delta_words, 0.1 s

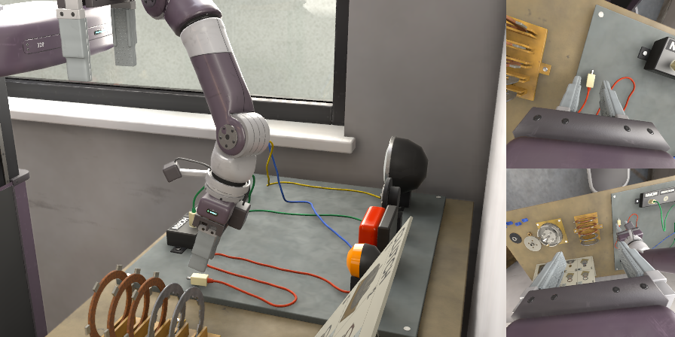R -190 137 778, 0 100 0, 34 0 94, 94. L -88 478 903, -31 95 7, 23 0 97, 36. Base. Camera 531, 0 34 94, 100 1 0

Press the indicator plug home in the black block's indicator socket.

R right 0 tipaway 0 L down 15 away 3 tipaway 0 close 8 B500500500
